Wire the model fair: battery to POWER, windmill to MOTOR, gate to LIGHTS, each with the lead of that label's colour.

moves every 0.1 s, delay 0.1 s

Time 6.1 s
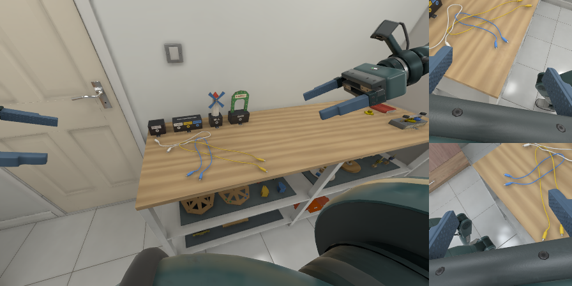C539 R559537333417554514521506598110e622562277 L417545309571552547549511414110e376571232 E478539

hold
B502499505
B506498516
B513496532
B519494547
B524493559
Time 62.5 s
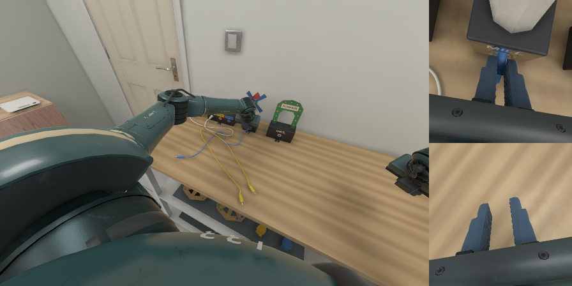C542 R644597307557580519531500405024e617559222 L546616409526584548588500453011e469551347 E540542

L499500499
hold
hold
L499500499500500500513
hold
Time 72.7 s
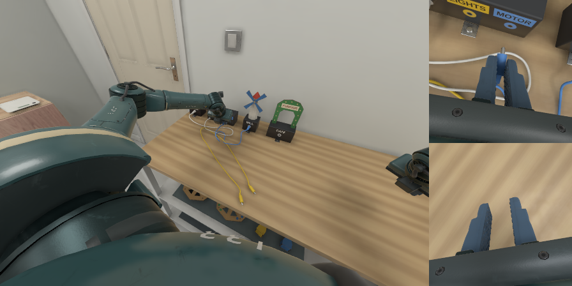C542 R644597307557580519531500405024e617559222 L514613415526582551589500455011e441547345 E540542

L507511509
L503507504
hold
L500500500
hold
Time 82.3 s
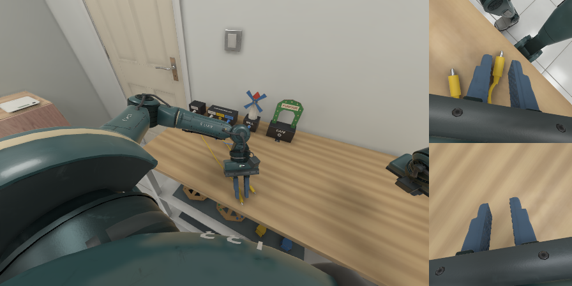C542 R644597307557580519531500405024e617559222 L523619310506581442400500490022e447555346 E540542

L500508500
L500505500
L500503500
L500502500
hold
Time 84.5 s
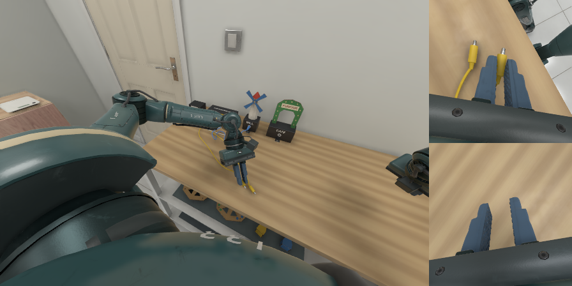C542 R644597307557580519531500405024e617559222 L525610322525581447410500457011e437550344 E540542

L502494525500481500500
L502495526500481500500
L500496527501482500500e490492497
L500496528501482500500
L499496528500481500500
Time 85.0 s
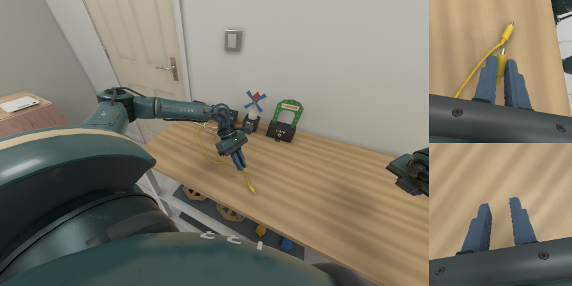C542 R644597307557580519531500405024e617559222 L525608336542581459430500428011e430547342 E540542

L498497528500481500500
L498497530500481500500
L498498530500482500500
L497498531500481500500
L496499531500481500500
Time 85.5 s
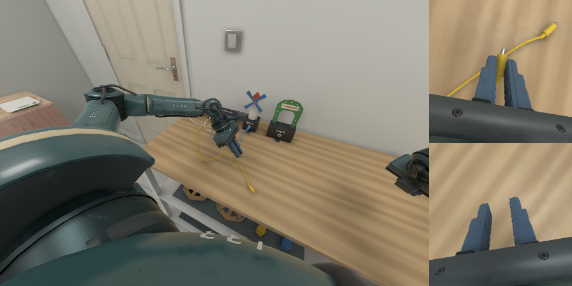C542 R644598307557580519531500405024e617559222 L524606352553581476460500409011e425546340 E540542

L495499531500482500500
L494499532500481500500
L493499533501481500500
L493500531501482500500
L493501532500481500500
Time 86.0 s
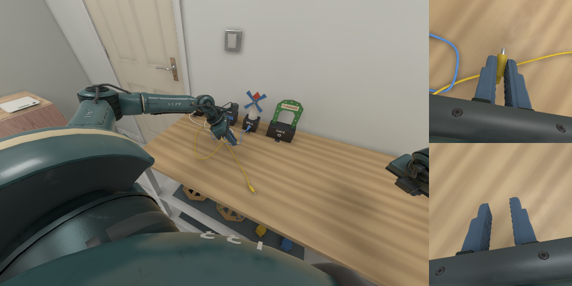C542 R644598307557580519531500405024e617559222 L521606369558581496494500400011e423546339 E540542

L492501532500481500500
L491501532500482500500
L491501532500481500500
L491501532500481500500
L490502532501481500500
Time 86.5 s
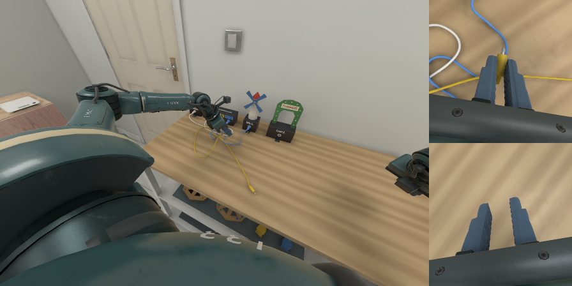C542 R644598307557580519531500405024e617559222 L517606387556581516529499404011e424545339 E540542

L489503531501481500500e505496503
L489503530500482500500
L488503530500482500500
L488504529500481500500
L488505529500481500500
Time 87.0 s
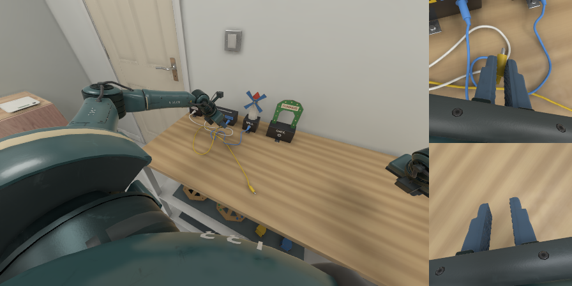C542 R644598307557580519531500405024e617559222 L511608404547581535560500420011e427545341 E540542

L487506529500481500500
L488507528500481500500
L489508527500482501500
L491509524500485501500
L493511520500488500500
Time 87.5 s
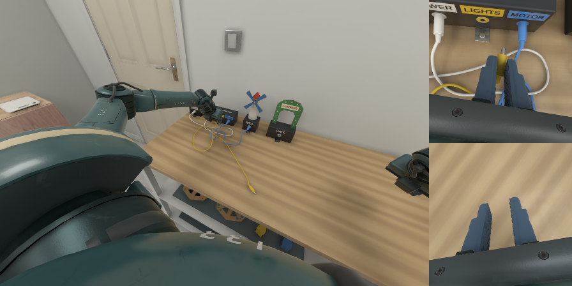C542 R644598307557580519531500405024e617559222 L505612419532582548584500445011e435547344 E540542

L497512516501493500500
L501511511
L501507506
hold
hold
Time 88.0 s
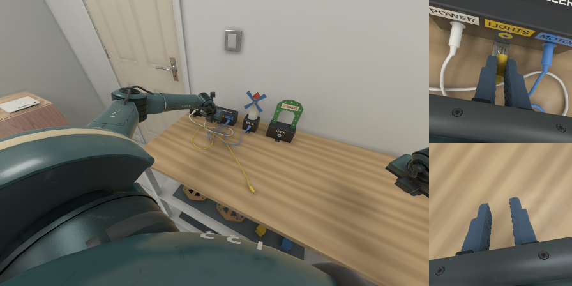C542 R644598307557580519531500405024e617559222 L503617425527581552588501453011e439549345 E540542

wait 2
L501500500
L502500502499499499500
L503499504
L503500504
L502500504
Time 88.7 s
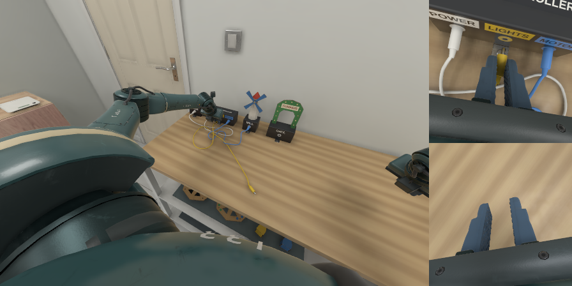C542 R644598307557580519531500405024e617559222 L505616426528581551588499453011e441550345 E540542

L502500505
L502500504
L502500504
L502500504
L503500504
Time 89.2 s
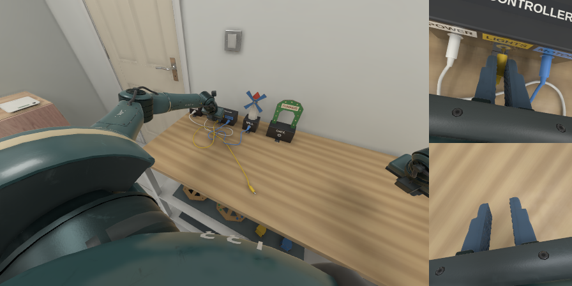C542 R644598307557580519531500405024e617559222 L506616429528581551588500453011e444550346 E540542

L503500505
L504500506
L504500507
L504500508
L505501509
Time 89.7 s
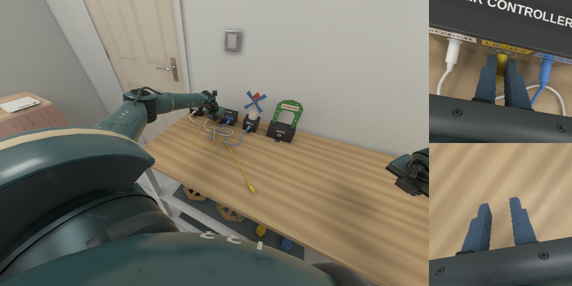C542 R644597307557580519531500405024e617559222 L506616430527582550588500453011e447551347 E540542

L505501508
hold
hold
L502500502
L500500499
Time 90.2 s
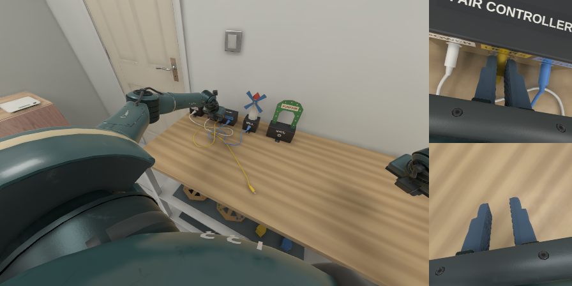C542 R644597307557580519531500405024e617559222 L507616431527582550588500453011e447551347 E540542

L500500498
hold
hold
L501500499500500500513
hold
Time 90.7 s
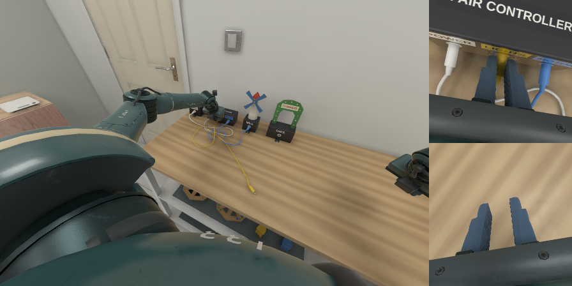C542 R644598307557580519531500405024e617559222 L507617430527581552589500453017e446551346 E540542

L500500499
hold
hold
hold
L499495496
L499489491500501500516
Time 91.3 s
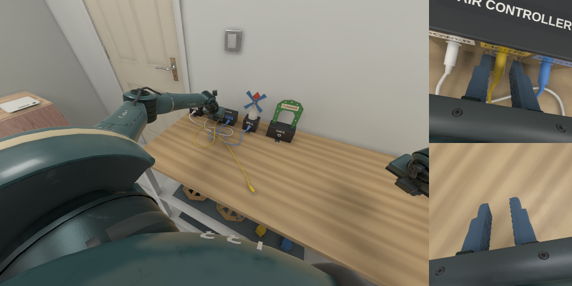C542 R644598307557580519531500405024e617559222 L506616430527581551588500453024e445550346 E540542

L499486485500505500500
L501487480500510500500
L503488476500515500500
L505490472500518500500
L507492469500519499500
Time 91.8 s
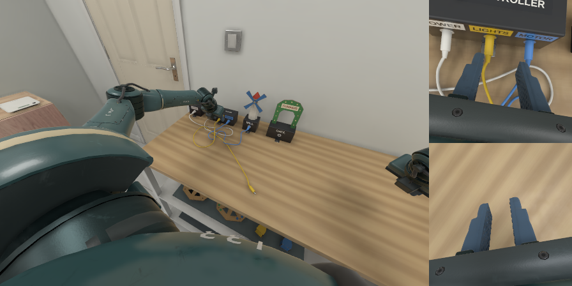C542 R644598307557580519531500405024e617559222 L507610420536581546579500439040e433547343 E540542

L507493468500519499500
L507494468500519500500e484493494
L508496467500519500500
L509496467500520500500
L509497467500520500500
